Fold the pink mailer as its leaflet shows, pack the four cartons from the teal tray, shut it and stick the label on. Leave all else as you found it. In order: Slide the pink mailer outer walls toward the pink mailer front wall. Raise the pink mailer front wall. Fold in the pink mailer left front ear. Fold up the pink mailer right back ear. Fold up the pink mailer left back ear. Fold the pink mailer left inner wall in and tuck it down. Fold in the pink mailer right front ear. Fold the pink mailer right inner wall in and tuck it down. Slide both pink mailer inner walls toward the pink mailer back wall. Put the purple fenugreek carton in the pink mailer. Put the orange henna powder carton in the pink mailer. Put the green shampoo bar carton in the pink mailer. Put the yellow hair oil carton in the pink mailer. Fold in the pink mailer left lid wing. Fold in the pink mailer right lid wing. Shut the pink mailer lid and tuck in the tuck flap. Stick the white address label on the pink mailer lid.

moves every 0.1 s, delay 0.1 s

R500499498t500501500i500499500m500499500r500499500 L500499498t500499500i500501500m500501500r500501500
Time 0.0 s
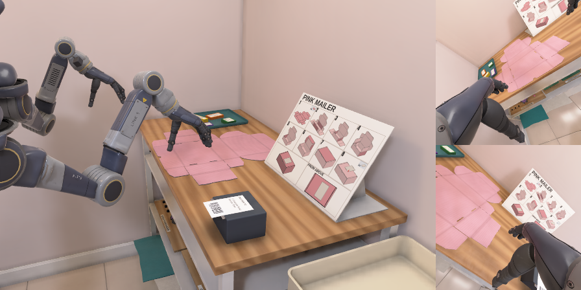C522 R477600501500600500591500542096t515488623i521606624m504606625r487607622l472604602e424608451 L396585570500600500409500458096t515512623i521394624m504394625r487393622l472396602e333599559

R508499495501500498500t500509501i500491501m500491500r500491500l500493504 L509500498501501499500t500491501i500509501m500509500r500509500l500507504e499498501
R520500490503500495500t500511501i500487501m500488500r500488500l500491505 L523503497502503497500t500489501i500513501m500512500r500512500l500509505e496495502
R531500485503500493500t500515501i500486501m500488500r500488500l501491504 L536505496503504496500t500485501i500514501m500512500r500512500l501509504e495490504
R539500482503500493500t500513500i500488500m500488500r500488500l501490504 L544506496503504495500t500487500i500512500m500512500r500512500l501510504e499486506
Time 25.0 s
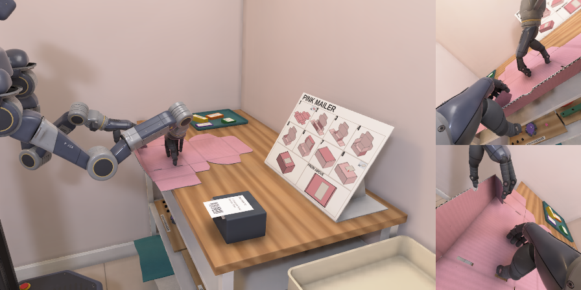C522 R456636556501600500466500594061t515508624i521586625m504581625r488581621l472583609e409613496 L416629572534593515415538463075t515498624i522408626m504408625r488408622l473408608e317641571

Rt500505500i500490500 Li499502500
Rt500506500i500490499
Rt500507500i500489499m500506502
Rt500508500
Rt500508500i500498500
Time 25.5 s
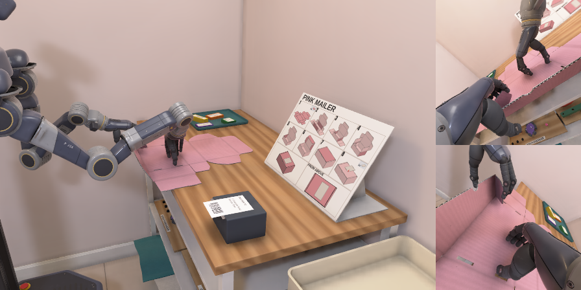C522 R457636556501600500466500594055t515509624i521576624m504582625r488581621l472583609e409613496 L416629572535593515415538463075t515498624i521408625m504408625r488408622l473408608e317641571

Rt500508500i500504501m500504503 Li499501500
Rt500509500i500505501m500503503
Rt500509500i500505501
Rt500507500m499503503
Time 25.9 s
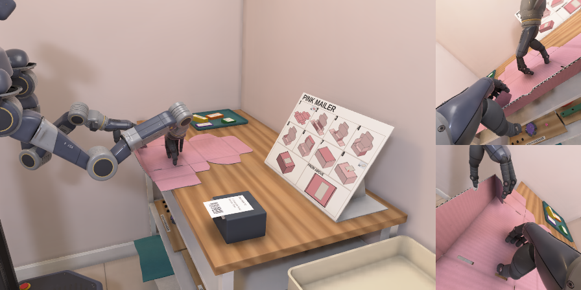C522 R457636556501600500466500594052t515513624i521578625m504582625r488581621l472583609e409613496 L416629572534593515415538463075t515498624i521408625m504408625r488408622l473408608e317641571

Rt500507500i500503500m499502502
Ri500503500
Ri500501500
Ri500499500 L499497500
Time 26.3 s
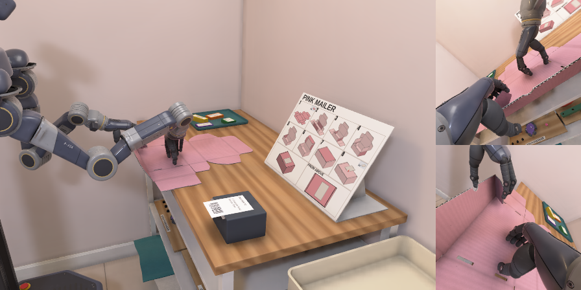C522 R456636556501600501466500594053t514514625i521582625m504582626r488581621l472583609e409613496 L416629572535593515415538463075t515498624i521408625m504408625r488408622l473408608e317641571

Rt501505500m500502502 L499491500i500502500
Rt501505499 L500482500499501501500
Rm500501501 L502472500499503502500i501500500
R498508498498501501500 L506464501499505504500
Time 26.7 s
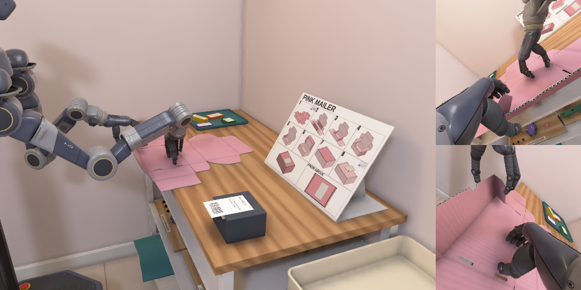C522 R456636556501600501466500594051t515515624i521580625m504581626r488581621l472583609e409613496 L416623572534593514414537463074t515498624i521410625m504408625r488408622l473408608e321640572

R498499497498503501500t501502500 L514459502499506505500i500499500
R499488495501504501500 L525464503499506504500
R503477493509504499500t500496501m500500501 L536480503499505504500
R511472488515504498500t499496500m500498499 L540500503499505504500
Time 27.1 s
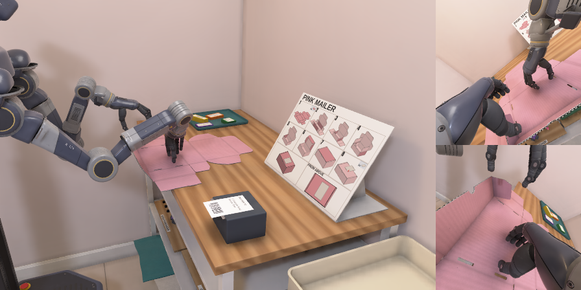C522 R457631555501600506470494595049t516517624i521580625m504583627r488581621l472583609e408615495 L427608574528596510409529471075t515498624i521409625m504408625r488408622l473408608e352632581

R522475481517504499500t499496500 L536520503499506503500
R530480476517504499500 L528535504498506503500
R535486475517504499500t500499500 L518544503498505503500
R537493474517504499500 L510544502499505503500
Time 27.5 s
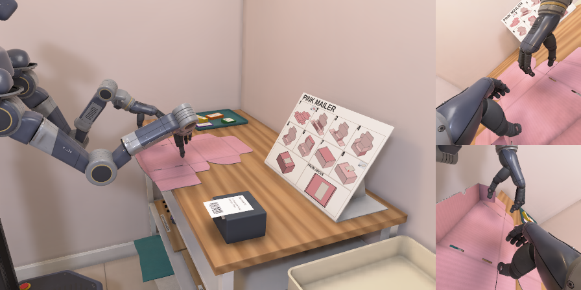C522 R468623548504596528475473593052t515514624i521580625m504581626r488581621l472583609e410614491 L439618575523597506405523478075t515498624i521409625m504408625r488408622l473408608e353631582

R536498473517504498500 L504538501499505503500
R534504475517505498500 L500528500499504502500
R530514478517505499500 L499517500
R523520483515504498500 L499510500
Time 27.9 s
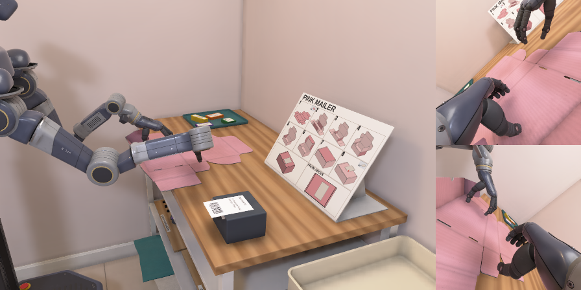C522 R486624536508583555481447583052t515514624i521580625m504581626r488581621l472583609e416610483 L441633575519598503403519484075t515498624i521409625m504408625r488408622l473408608e345635580

R512523490510503498500 L499508500500500500500
R503519498506502499500 L498506500
R497510507 L498505501
R494502512
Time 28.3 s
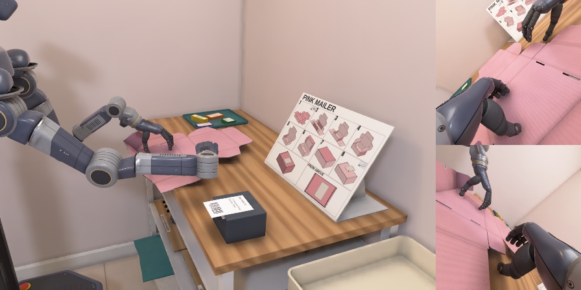C522 R489632535511576564483438577052t515514624i521580625m504581626r488581621l472583609e416610481 L441635575519598503403519484074t515498624i521409625m504408625r488408622l473408608e343636580

R493499514
R493499514
R493500514 Lt500501501m499500501
R494499510
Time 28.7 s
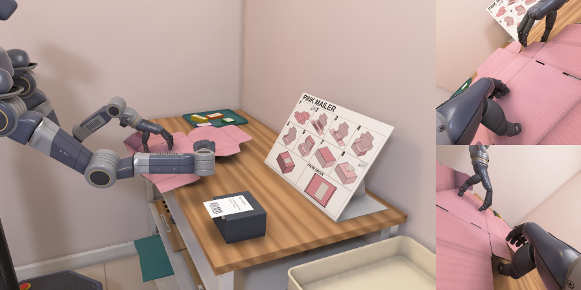C522 R486632541511577563483439577052t515514624i521580625m504581626r488581621l472583609e413612485 L441635575519598503403519484074t515497624i521409625m504408625r488408622l473408608e343636580

R496499505 L499502500
Lt500502500
Lt500503500
Lt500495500i500504500m500502500
Lt501487500i500508500m501504499
